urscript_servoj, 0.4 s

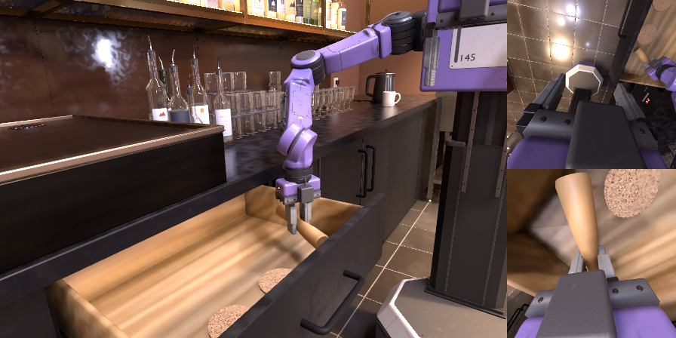R joints 67 49 83 76 60 74 130, 532 -320 716, -1 0 -100, 87 -50 -1, 26. L joints 136 -9 35 72 4 -81 62, 538 -11 1053, 0 0 -100, 0 -100 0, 94. Torso joints 756. Camera 1139 52 1071, -74 -61 -28, -63 78 -5
servoj([1.1664, 0.8471, 1.4425, 1.3198, 1.0413, 1.2945, 2.2608]) # right
rq_move(186) # right
servoj([2.3808, -0.1522, 0.6163, 1.2511, 0.0627, -1.4106, 1.0899]) # left
rq_move(0) # left
set_torso([0.756])

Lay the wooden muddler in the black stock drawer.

servoj([1.0580, 0.7434, 1.4430, 1.1386, 1.0769, 1.1608, 2.2533]) # right
rq_move(255) # right
servoj([2.3816, -0.1516, 0.6169, 1.2508, 0.0640, -1.4128, 1.0905]) # left
